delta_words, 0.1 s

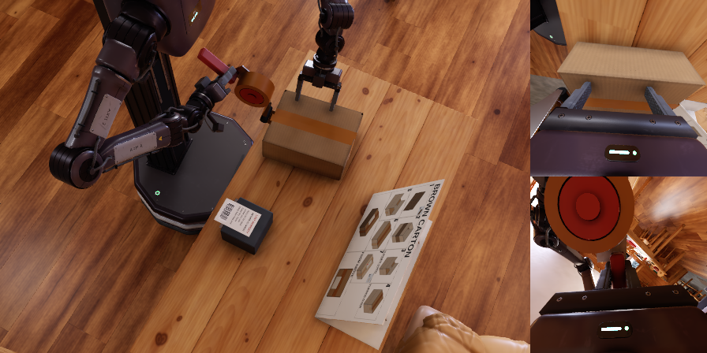R -101 1377 968, 50 18 85, -64 73 22, 22. L 157 1504 951, -14 91 -40, 94 0 -33, 99. Base. Camera 1624, 0 91 42, 100 0 0

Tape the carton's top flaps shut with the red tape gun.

R right 1 down 4 near 1 tipright 1 close 22 L left 1 down 5 tipaway 0 open 1 B500500500
